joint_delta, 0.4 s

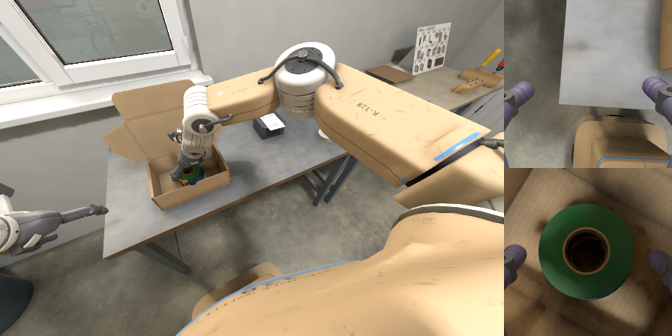R joints 99 -1 -113 72 -50 -9 -133, 540 -7 78, 44 23 -87, 47 -88 0, 102, tips 0 -60 146, 0 59 147. L joints 120 43 -114 135 -71 -18 -83, 413 260 153, 49 -3 -87, 11 -99 10, 91, tips 0 54 146, 0 -54 147. Torso joints 431. Base. Head -27 50. Camera 98 -34 536, 57 -29 -77, -45 -89 0

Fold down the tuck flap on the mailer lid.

R566621585667446502620475t500515500i500489500 L434566541419597496689473t500490499i500519487 B500500500
